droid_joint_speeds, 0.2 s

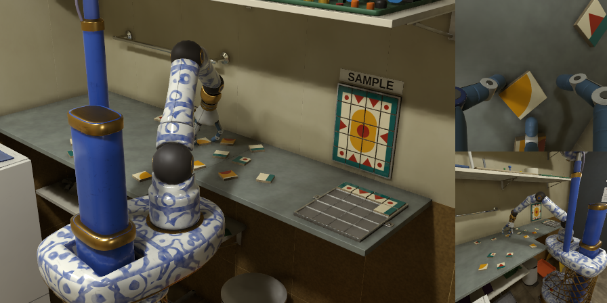R joints -42 41 -8 86 31 39 1, 513 413 26, 11 38 -92, 96 19 20, 70, tips 0 -43 146, 37 22 147, -37 22 146. Torso joints 513. Base. Camera -816 -1154 838, 63 67 -39, 73 -68 1

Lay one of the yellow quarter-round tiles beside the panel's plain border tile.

[-0.02, -0.02, -0.03, -0.13, -0.11, 0.20, 0.01, 0.48, 0.000, 0.000, 0.000, 0.000, 0.000, 0.000, 0.000, 0.000, 0.000, 0.000, 0.000, 0.000, 0.00]
